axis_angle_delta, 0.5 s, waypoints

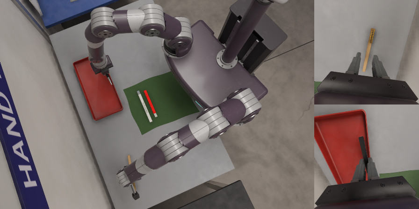R 360 -382 72, 1 0 -100, -98 22 -1, 12. L 574 111 64, -1 0 -100, 88 -47 -1, 35. Base. Camera 449 173 1462, -13 -18 -98, -78 63 -1

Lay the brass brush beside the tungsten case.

right position: 0.0 0.0 0.0; rotation: -0.93 -0.36 -0.07 0.2; gripper: 0.0
left position: 1.0 0.9 -2.9; rotation: 0.45 -0.89 -0.11 0.5; gripper: 3.8
base: 0.1 0.1 0.0
